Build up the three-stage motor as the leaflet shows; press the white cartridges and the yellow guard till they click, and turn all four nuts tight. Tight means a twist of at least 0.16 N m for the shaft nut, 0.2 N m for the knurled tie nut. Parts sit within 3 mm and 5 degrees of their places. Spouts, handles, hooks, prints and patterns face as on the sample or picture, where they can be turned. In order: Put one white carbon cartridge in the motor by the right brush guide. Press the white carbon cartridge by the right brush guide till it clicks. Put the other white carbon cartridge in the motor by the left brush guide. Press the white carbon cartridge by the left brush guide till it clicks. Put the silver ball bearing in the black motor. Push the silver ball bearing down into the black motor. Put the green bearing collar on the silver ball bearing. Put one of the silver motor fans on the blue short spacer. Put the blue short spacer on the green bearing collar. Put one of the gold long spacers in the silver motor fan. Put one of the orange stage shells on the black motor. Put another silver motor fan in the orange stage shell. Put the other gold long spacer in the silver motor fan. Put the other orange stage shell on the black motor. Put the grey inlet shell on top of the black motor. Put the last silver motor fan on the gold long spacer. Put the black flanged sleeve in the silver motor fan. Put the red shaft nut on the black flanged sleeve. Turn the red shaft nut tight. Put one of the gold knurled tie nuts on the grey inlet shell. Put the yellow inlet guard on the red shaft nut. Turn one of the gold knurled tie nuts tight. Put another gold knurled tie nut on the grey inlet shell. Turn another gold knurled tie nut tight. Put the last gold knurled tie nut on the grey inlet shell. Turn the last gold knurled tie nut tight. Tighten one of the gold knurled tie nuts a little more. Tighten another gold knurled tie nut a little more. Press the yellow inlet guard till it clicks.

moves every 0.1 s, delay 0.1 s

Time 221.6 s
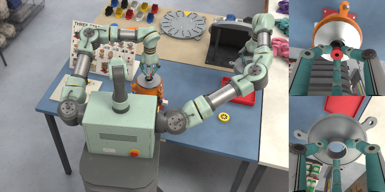C547 R627767549500600500591500458043t500470645i525514645m474514645e608727483 L503792556498600495598503521021t500519645i516491645m484491646e434730551

Rt499536480 L499499499500575496500
Rt499536480 L499499498500574496500
Rt499536480 L499499498500575496500
Rt499536480 L499499499501575497500
Rt499536480 L498498499501575497500
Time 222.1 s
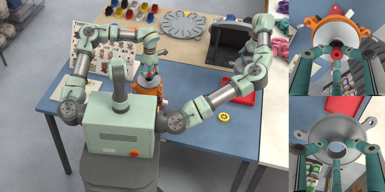C547 R627767549500600500591500458043t500470645i525514645m474514645e607727483 L503792556499600496575498434021t500519645i516491645m484491646e434728551

Rt499536480 L499498498501574498500
Rt499536480 L498498498501574498500
Rt499536480 L499498499501574498500
Rt499536480 L499499499501575498500t500480490i477516484m524514484
Rt499536480 L498499499501575499500
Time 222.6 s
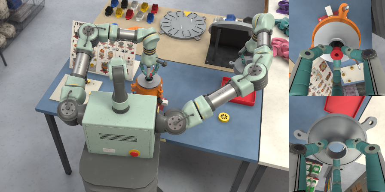C547 R627767549500600500591500458043t500470645i525514645m474514645e607727483 L503792556500600499481499402021t500519645i516491645m484491646e433726550

Rt499536480 L498499498501563499500
Rt499536480 L498498498501540500500
Rt499536480 L499498498500519500500
Rt499536480
Rt499536480
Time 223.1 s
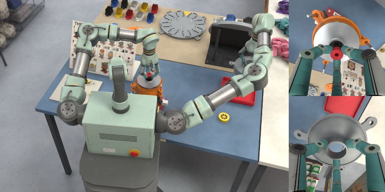C547 R627767550500600500591500458043t500470645i525514645m474514645e608727483 L503792556500600500424500435021t500519645i517491645m485491646e433724549

Rt499536480
Rt499536480i464477474 Lt500485493i482512489m519511489
Rt499536480 L498499499500498500500t500495498i493504497m507504497
Rt499536480 L498499499500492500500t500501500i501500500m499500500
Rt499536480 L498499499501473500500t500502500i502499500m498499500
Rt499536480 L498499499501452500500t500503500i503499500m498498500e501507503
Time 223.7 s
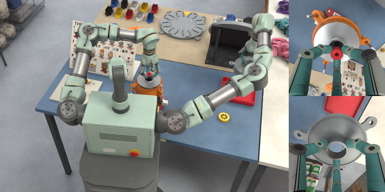C547 R627767549500600500591500458043t500470645i525514645m474514645e608727483 L503792556500600500425500433023t500520646i517490646m484491646e433724549

Rt499536480 L499499498501435500500t500504500i503499500m497498500
Rt499536480 L499499498500428499500
Rt499536480 L499499499500425499500t500501500
Rt499536480 L498499499500425499500t500501500i502499500m497499500
Rt499536480 L498498499500425500500t500502500i502498500m497498500
